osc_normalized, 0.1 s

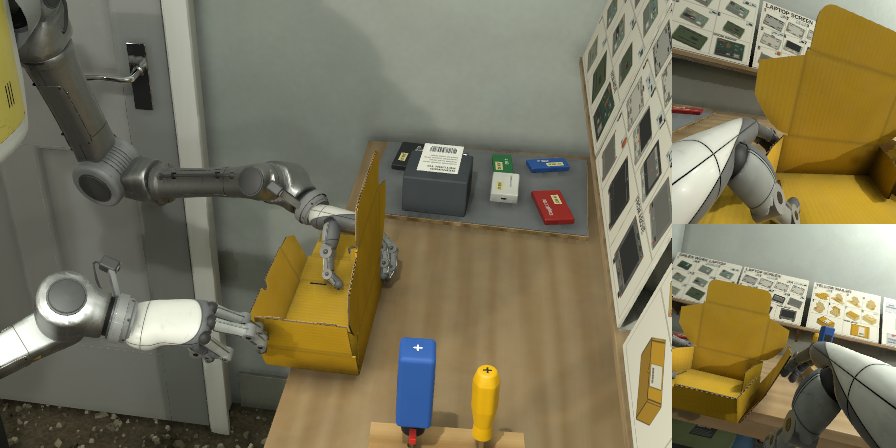R 487 -78 82, 50 38 -78, 87 -16 47, 79, tips 11 4 134, 25 98 135, 7 99 135, -10 43 71. L 622 190 27, 28 -74 -61, -95 -14 -28, 63, tips 13 -14 131, 26 -94 135, 7 -94 135, -11 -43 71. Base. Camera 809 -995 880, -16 83 -53, 98 18 -1

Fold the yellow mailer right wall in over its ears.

[0.009, 0.061, 0.004, -0.037, -0.009, -0.168, -0.52, 0.000, 0.000, 0.000, 0.000, 0.000, 0.000, 0.000, 0.000, 0.000, 0.000, 0.000, 0.000, -0.002, 0.000, 0.002, 0.000, 0.000, 0.000, -0.48, 0.000, 0.000, 0.000, 0.000, 0.000, 0.000, 0.000, 0.000, 0.000, 0.000, 0.000, 0.000, 0.000, 0.000, 0.000]
